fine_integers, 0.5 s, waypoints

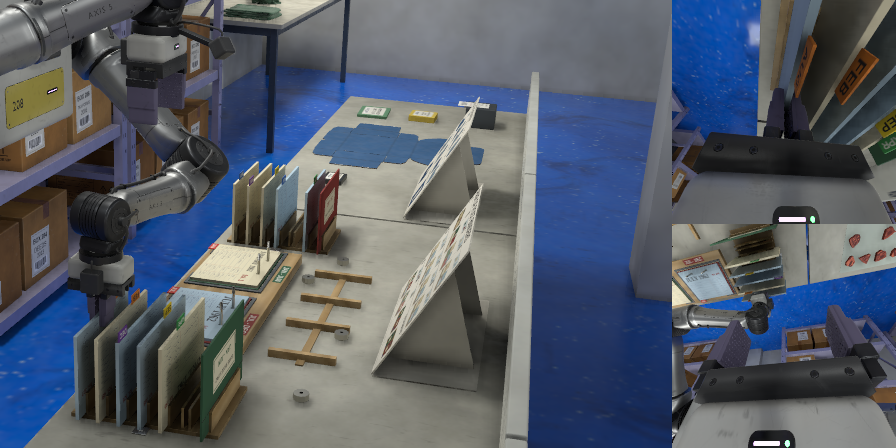R 420 -280 540, 0 0 -100, 0 -100 0, 94. L 276 -161 148, -1 0 -100, 100 1 -1, 6. Base. Camera 922 -1574 862, -17 93 -33, 98 20 6
41968,-28013,54009,-31414,8,-3,9400,27631,-16072,14830,-22040,-22338,64,564,0,0,0

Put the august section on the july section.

41954,-27986,54007,-31414,7,-2,9400,27686,-14219,20314,-22030,-22346,71,0,1,8,1
